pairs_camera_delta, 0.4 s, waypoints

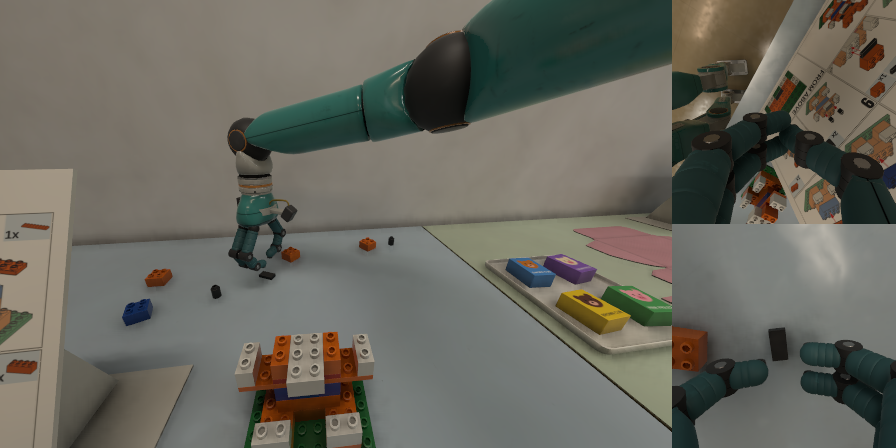R -147 79 462, -1 94 35, -38 32 -87, 22, tips 0 -20 128, 12 19 130, -12 19 130. L -275 64 38, 1 92 38, -59 -31 75, 0, tips 0 5 144, 12 -3 146, -12 -3 146. Base. Head -38 23. Camera 291, 0 -92 -39

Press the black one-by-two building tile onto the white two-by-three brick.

R: position x=+0 y=+6 z=+3 rotation rx=+0.0 ry=-0.3 rz=+0.1 grip=+4 thumb thumb_x=+0 thumb_y=-2 thumb_z=+2 index index_x=+0 index_y=+1 index_z=+1 middle middle_x=+0 middle_y=+1 middle_z=+1 | L: position x=+0 y=+0 z=+0 grip=+1 thumb thumb_x=+0 thumb_y=-1 thumb_z=-1 index index_x=+0 index_y=+1 index_z=+0 middle middle_x=+0 middle_y=+1 middle_z=+0 | base forward=+0 left=+0 turn_left=+0.0 | head pan=+0.3 tilt=+0.0
